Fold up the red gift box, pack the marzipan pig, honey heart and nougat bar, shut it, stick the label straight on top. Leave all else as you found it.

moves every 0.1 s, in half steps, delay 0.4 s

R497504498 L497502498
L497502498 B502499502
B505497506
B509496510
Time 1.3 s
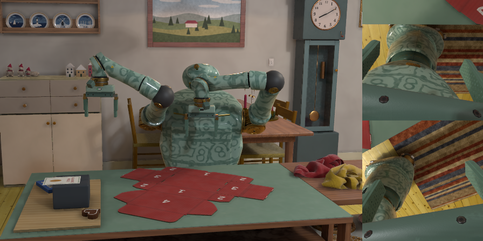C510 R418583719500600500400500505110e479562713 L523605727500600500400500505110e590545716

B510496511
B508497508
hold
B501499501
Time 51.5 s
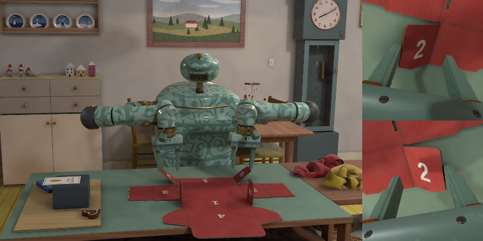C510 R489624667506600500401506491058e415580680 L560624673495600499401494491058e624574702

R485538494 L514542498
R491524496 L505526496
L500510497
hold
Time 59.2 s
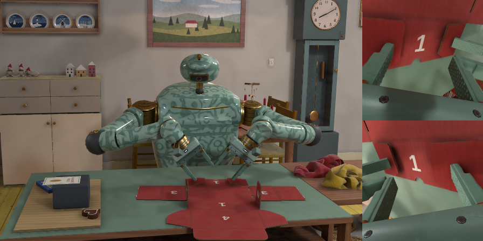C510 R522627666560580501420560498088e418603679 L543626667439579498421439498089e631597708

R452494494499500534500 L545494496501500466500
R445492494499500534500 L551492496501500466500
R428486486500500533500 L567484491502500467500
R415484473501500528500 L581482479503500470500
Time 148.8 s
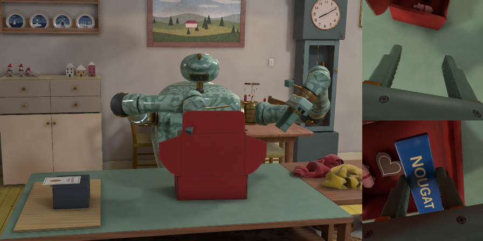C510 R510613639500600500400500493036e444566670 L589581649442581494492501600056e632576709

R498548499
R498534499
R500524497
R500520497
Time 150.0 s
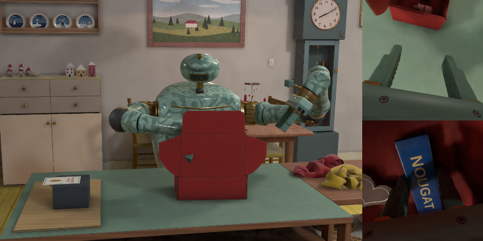C510 R510635640500600500400500494036e443579668 L589581649442581494492501600056e632576709

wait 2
R498490499
R498466499
R498440496
R498420496
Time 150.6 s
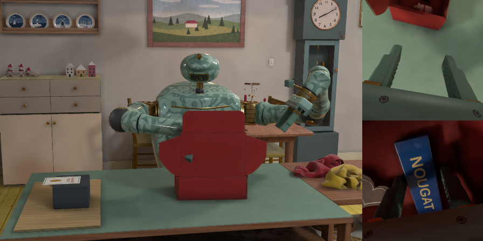C510 R510635639500600500400500494048e443579668 L589581649442581494492501600056e632576709

R500418497
R498432499
R498458496
R498484496
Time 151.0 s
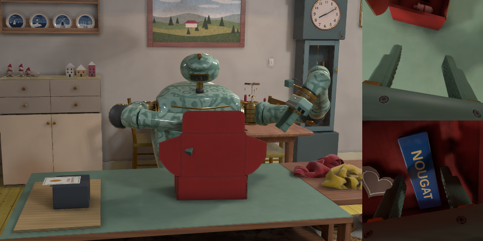C510 R510627639500600500400500494048e443574669 L589581649442581494492501600056e632576709

hold
hold
R498480503502500501490e518480503 L490500480500502500482
R497454508 L477502460
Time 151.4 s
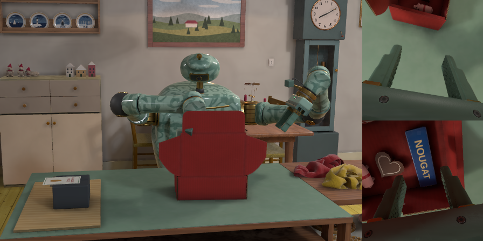C510 R510612639500600500400500493048e444565670 L589581649442581494492501600056e632576709

R492438507500492497500 L467508440496500499500
R488436506498484496500 L460510427491500498500
R483452502496474495500 L457510420490500500500
R482472497496468495500 L459508422492498501500
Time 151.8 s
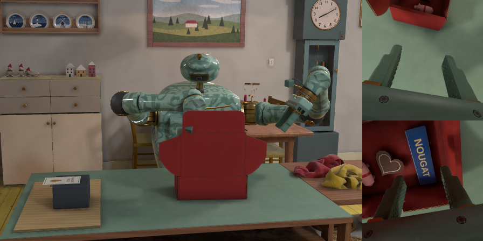C510 R510609640500600500400500493040e444563671 L588581648441581495492501600054e630575708

R482484494496466495500 L465508434493498500500
R480488493495466494500 L473506450
R482490494496468492500 L486504469496498499500
R480490493496468492500
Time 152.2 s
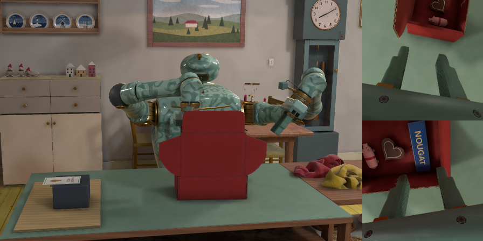C510 R508596642503600498402502481038e441557673 L581582634442581492493506600038e618574698

R482490494495466494500
R481490496495466494500
R479490494496466495500
R480490493496466495500e500510497
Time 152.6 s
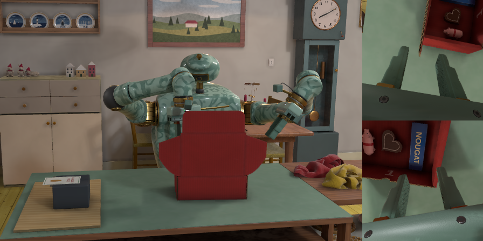C510 R505592641508600496409505460038e436560674 L575583625442581489493508599038e607571693

R482490494496468492500e501510496
R482492494495468494500
R479490494495466494500
R481488496496466495500
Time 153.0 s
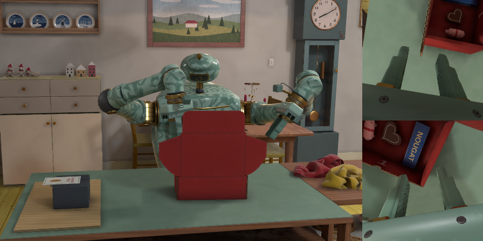C510 R501589640514599495422508437038e431563674 L575583624442581488492510599038e607572693

R482490494496466495500
R482492494496466492500
R479490494496468492500
R479490494495468494500
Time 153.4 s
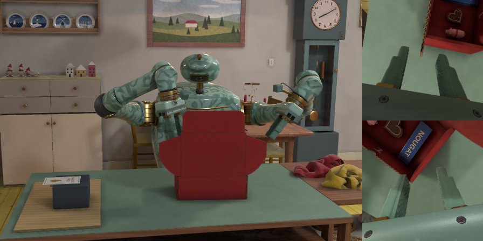C510 R496586640521598495444508417038e428567675 L575583624442580488492510599038e607572693

R480490493495466494500
R480490487496466495500
R479490474496468495500e514482498
R480492460496470495500e518474499
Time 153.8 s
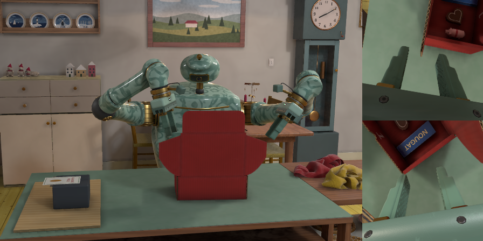C510 R493583639527596498465507407038e425569675 L575583624442580488492510599038e607572693

R484498435498480496500e541472488
R489502414498490499500
R494504418
R495506436
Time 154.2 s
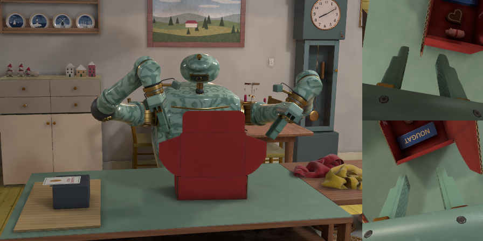C510 R488580637532595502494504400038e425570675 L575583624442580487492510599038e607572693

R498504463
R499504484
hold
hold
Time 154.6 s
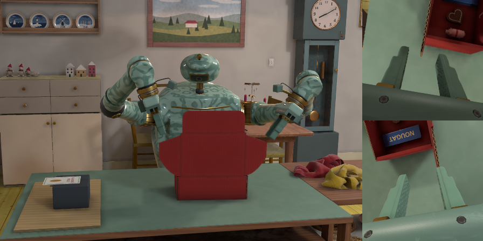C510 R486579623534594505505504400038e436566672 L575583624442581487492510599038e607572693

hold
hold
R499502494 L498500493
hold
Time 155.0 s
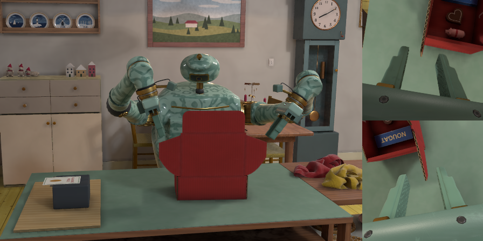C510 R485579618534594504504503400038e440565671 L575583624442580487492510599038e607572693

hold
hold
R506516495 L492516494504500501500
R514530495501498498500 L486530495509498502500
R514538495 L480536493510498500500
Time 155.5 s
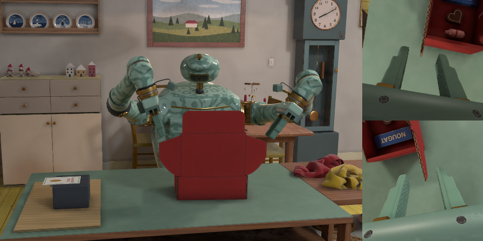C510 R485579617534594504504503400038e440565671 L575583624442580488492510599038e607571693

R512538497 L478534493510500500500
R511536498 L478530493510500500500
R510534497 L480528493509500502500
R505522496 L486518492
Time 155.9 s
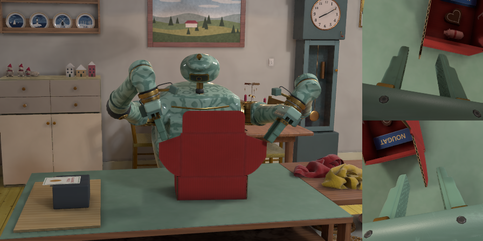C510 R487583617534594505505503400038e440567671 L573587624442581490491506599038e607573692

hold
hold
L499502494
R499504494500500500462 L499504494501500498462
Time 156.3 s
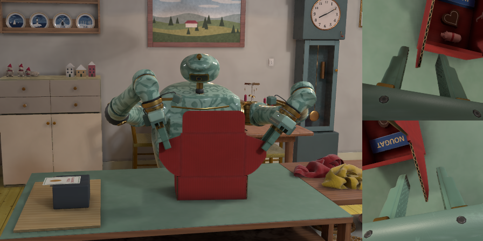C510 R490590618534594505505503400038e439573670 L569593624441581496491499600038e603575691

hold
R498504496
hold
hold
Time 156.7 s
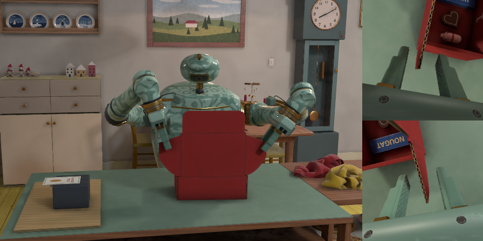C510 R490590618534594505505503400033e439573670 L569593624441581496491499600038e603576691

hold
R499504504498514499504 L499500502500486500504
R499504512496530499500 L497500510499472502500
R500504517496534499500 L495502516497466500500
R501504516496534499500 L494502518499464502500
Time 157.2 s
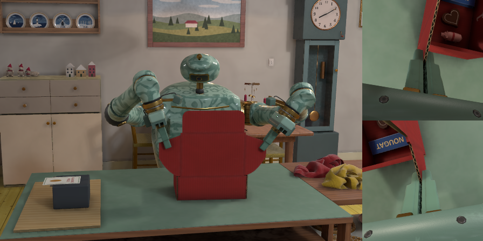C510 R490590618534594504505503400002e438573670 L569593624442581496491498600002e603576691

R500504513497536498500 L492502517499464502500
R500504513497536498500 L492502514499464502500
R502504514497536498500 L490504513498466503500
R503504512496534499500 L490504513496466502500
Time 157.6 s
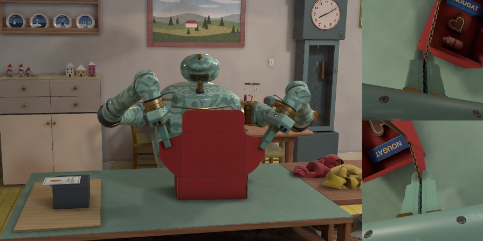C510 R490590620534594496487500401002e432575672 L568593626444581485474500597002e613581695

R504506511495534496500 L489504514496464502500
R504506511495536496500 L488504513499464502500
R506504512497536498500 L487504510499466502500
R507506510497534498500 L487504510498466503500
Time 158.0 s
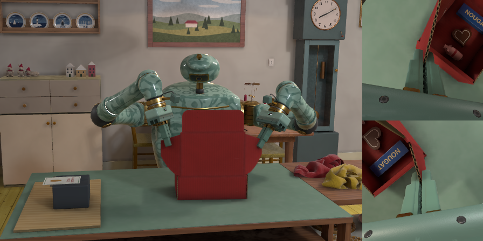C510 R491590625531593483457497410002e425576674 L567593631451580465446503584002e623584700

R508506509495534496500 L487504510498466503500
R508506509495534496500 L484504508498466503500
R508506509495534496500 L484506508499464504500
R508508509495534496500 L484506508499464504500
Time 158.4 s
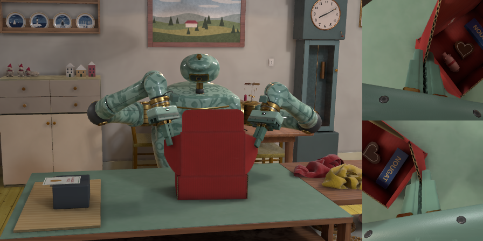C510 R493591628526592472435496425002e421574676 L564594634461578450425505566002e628584704

R508506506495534496500 L482504507499466504500
R509506504495536496500 L482506504499466504500
R509506504494536495500 L482506504498466506500
R510508503494534495500 L482506504498466506500
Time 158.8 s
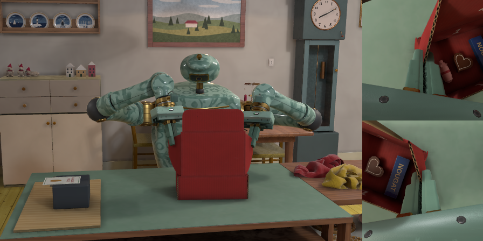C510 R494591630521591464419496442002e421571677 L562594637473575440411505546002e628582705

R510506503494534495500 L482504504498466506500
R510506503494534495500e539468492 L482504501498464506500
R512508501494534495500 L483506500498466506500
R509510502489532494500 L483508500495468506500
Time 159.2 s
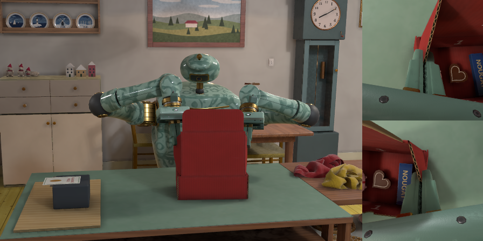C510 R497592633512589456405498470002e423567677 L558595639490572431402503517002e624577702

R506516509479522494500 L487514508485478504500
R500522517468510496500 L492522517474490501500
R496526519466500499500 L498526519471500498500
R494528518464494501500 L500526517471506496500
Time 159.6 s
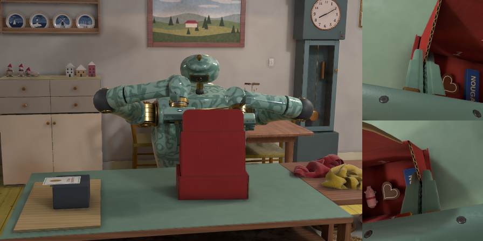C510 R500592634503587452400501495002e427562676 L555595639507569428400500491002e617571698

R492528517466492502500 L502526514472508494500
R491526516470490503500 L502524514476510495500
R492518507482492501500 L501516508487506498500
hold
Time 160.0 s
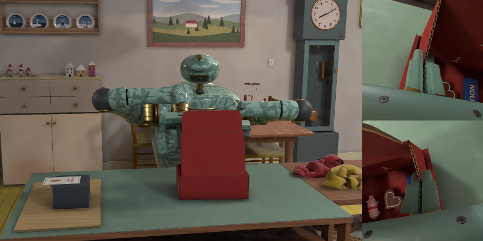C510 R501596638502575433400503501002e425562677 L554599643511552415401497486002e616572697

hold
hold
R496504495498500499540
R496504495498500499540
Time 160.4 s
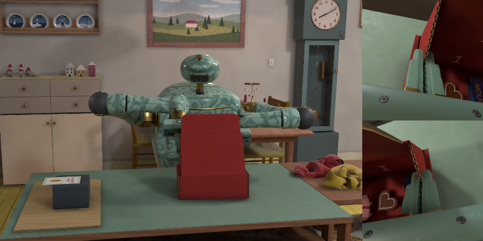C510 R500599642505562422400501494002e422566678 L554603646507537407400500492002e619579698

R498504496498500499540
R498504496500500500538
hold
hold
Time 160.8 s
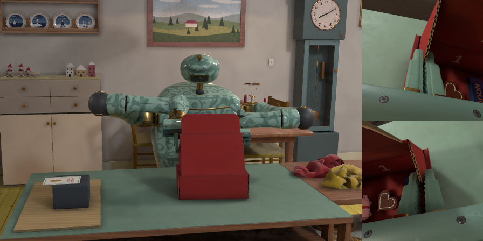C510 R499599642505562422400501494023e422566678 L554603646507538408400499492002e619579698

R498500496
R498484503507500500500
R495466514514500501500
R485456516519500502500
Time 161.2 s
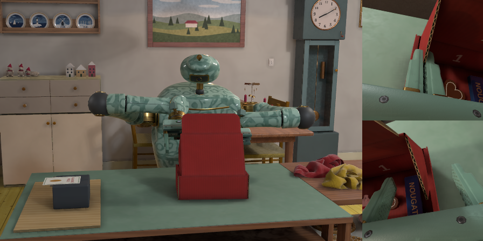C510 R499600642505562422400501494077e422566678 L555603646507538408400499492002e619578698

R469458512524502501500
R438470499530502503500
R416480489535498504500
R424484485531492506500
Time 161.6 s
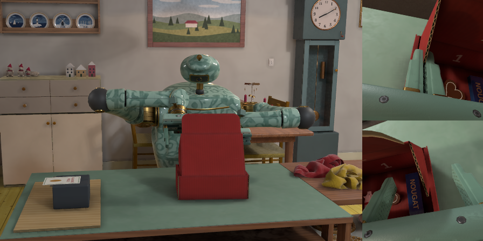C510 R499594644505567426400501494077e422562679 L555603646507538408400499492002e619578698

R448482483523484510500
R479480482516474512500
R499480482512468511500
R505482484509468512500
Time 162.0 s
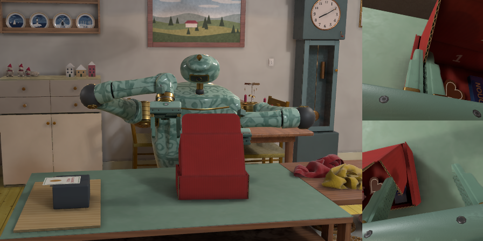C510 R485587644504582443400500493077e412560686 L554603646507538408400499492002e619578698

R505482484506468512500
R506482482506466512500
R506482482507466510500
R506482482507466510500e537484480
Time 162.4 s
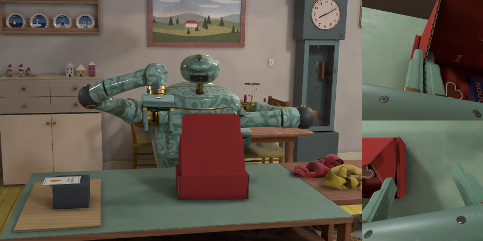C510 R481582641508589455404494472077e410560687 L554603646507539408400499492002e619578698

R505480484506466512500e540484480
R505480484508468513500
R506482482508468513500
R505480484507466510500
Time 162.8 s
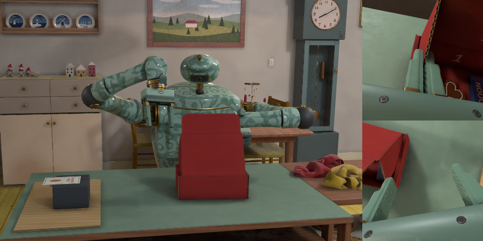C510 R483577638511592462416488448077e414559685 L554603646507539408400499492002e619578698

R504480485507466510500
R505482484506468512500
R508482483506468512500
R518484486507468510500
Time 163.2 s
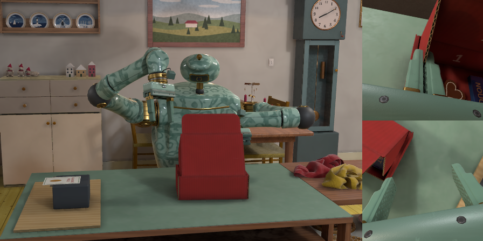C510 R484571635511595470433485427077e421558681 L554603646507539408400499492002e619578698

R534488488507468510500e566458495
R562498491506470512500e584454495
R585504497504472511500e595460497
R598508499506472509500
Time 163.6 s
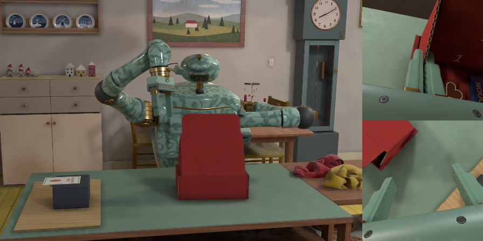C510 R486567633510597477453484413077e428554679 L554603646507539408400499492002e619578698

R602510497506472509500
R602510497506472509500
R600508497506472509500
R584508498504476508500
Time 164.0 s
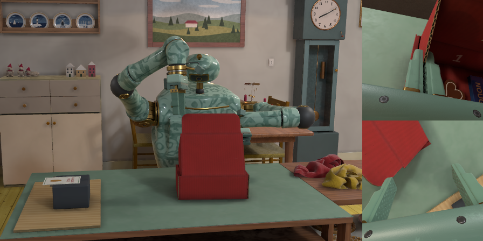C510 R502565632506599485479486403077e443548677 L554603646507538408400499492002e619578698

R563506500502482504500
R531506498
R507504498500498500500
hold
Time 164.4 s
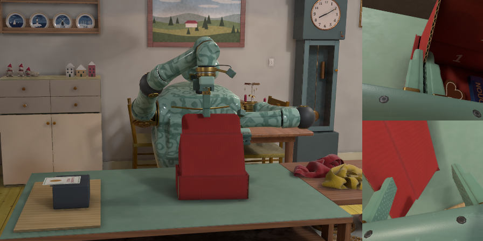C510 R524566632502600491501491400077e470547678 L554603646507538408400499492002e619578698

hold
hold
hold
R496506499
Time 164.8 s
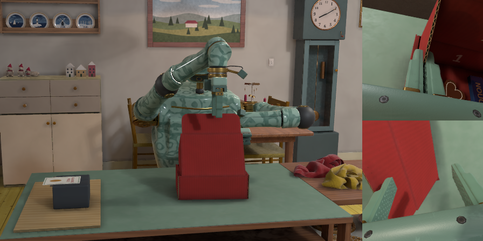C510 R531567632501600492507492401077e484547682 L554603646507538408400499492002e619578698

hold
R496506499
hold
hold
hold
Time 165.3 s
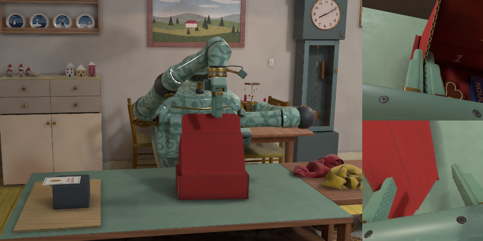C510 R530567632501600492507492401077e484547681 L554603646507538408400499492002e619578698

R500516513
R502528527
R497536530500502500500
R496540532
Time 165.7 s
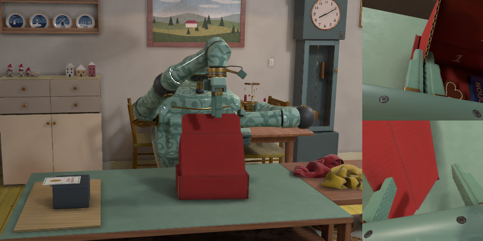C510 R530567632501600492507492401077e483547681 L554603646507538408400499492002e619578698

R495544526
R496550519
R496554512
R498554503500498500500
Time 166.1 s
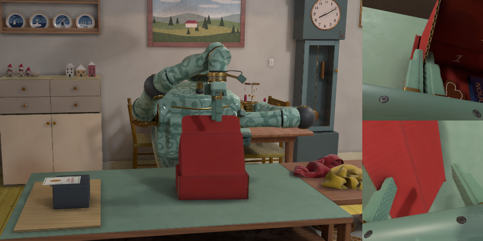C510 R531572638500600491506491401077e474549678 L554603646507538408400499492002e619578698

R498554493
R500548487
R498514493
R496476505
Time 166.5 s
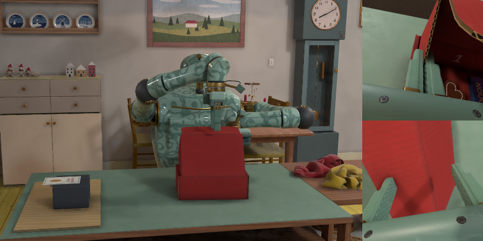C510 R530581643500600492506492401077e467553674 L554603646507538408400499492002e619578698

R496458505
R497462498
R498480493
hold
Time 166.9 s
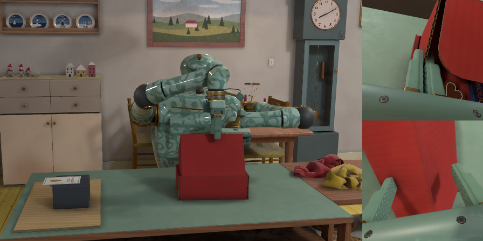C510 R530587642500600492507492401077e465557672 L554603646507539408400499492002e619578698

hold
L498504496498500499540
L498504496498500499540
L498504496499500502540
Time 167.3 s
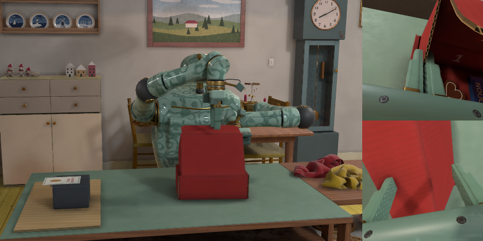C510 R530578642500600491507491401077e467552675 L554603646507538408400499492002e619578698

L497502498499500502513
L497502498500500500500
hold
L497504500
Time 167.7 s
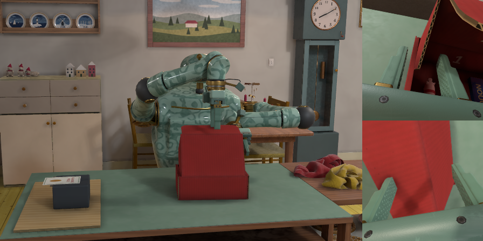C510 R530578642500600491507491401077e467552675 L555603646507538408400499492042e619578698

L497508520
L498514539
L509518544507500500500
L523520540517500500500
